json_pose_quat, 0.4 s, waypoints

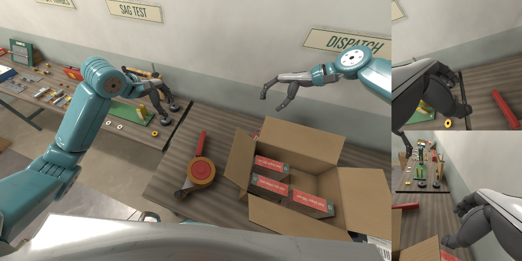R 547 -236 215, -27 34 -90, 79 61 0, 56, tips 15 11 125, 21 82 125, 4 82 126. L 480 133 227, -5 -39 -92, -100 3 4, 56, tips 15 -11 125, 21 -82 126, 4 -83 125. Base. Head 5 54. Camera 118 6 605, 58 5 -81, 8 -100 0
{"right": {"position": [0.547, -0.236, 0.215], "rotation": [0.200, -0.432, -0.874, -0.098], "gripper": 0.056, "thumb": [0.015, 0.011, 0.125], "index": [0.021, 0.082, 0.125], "middle": [0.004, 0.082, 0.126]}, "left": {"position": [0.480, 0.133, 0.227], "rotation": [0.158, 0.685, -0.700, 0.126], "gripper": 0.056, "thumb": [0.015, -0.011, 0.125], "index": [0.021, -0.082, 0.126], "middle": [0.004, -0.083, 0.125]}, "base": [0.000, 0.000, 0.000], "head": [0.082, 0.950]}

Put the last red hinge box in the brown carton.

{"right": {"position": [0.562, -0.264, 0.178], "gripper": 0.060, "thumb": [0.015, 0.009, 0.125], "index": [0.021, 0.084, 0.125], "middle": [0.004, 0.084, 0.126]}, "left": {"position": [0.481, 0.134, 0.227], "thumb": [0.015, -0.012, 0.125], "middle": [0.004, -0.082, 0.125]}}
